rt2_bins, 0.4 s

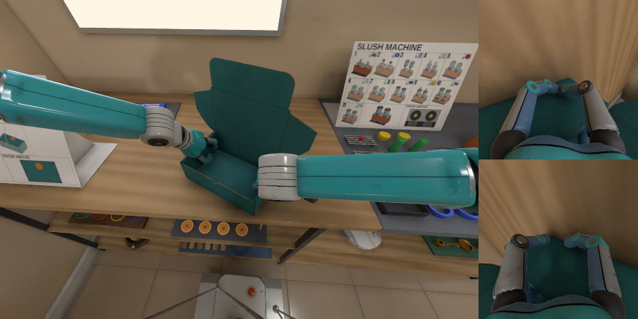R 417 -71 826, 53 -10 -84, -27 92 -28, 38, tips 0 -26 123, 21 0 119, 0 26 122, -24 0 122. L 525 138 826, 48 -30 -82, 85 38 36, 11, tips 0 7 118, 8 0 119, 0 -17 118, -20 0 120. Base. Head 4 49. Camera 153 5 1221, 65 4 -76, 7 -100 0

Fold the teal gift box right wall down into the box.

0 126 127 131 122 132 124 183 128 128 128 129 128 129 128 127 128 128 128 128 128 128 128 128 128 128 254 128 128 128 128 128 128 128 128 128 128 128 128 128 128 128 128 128
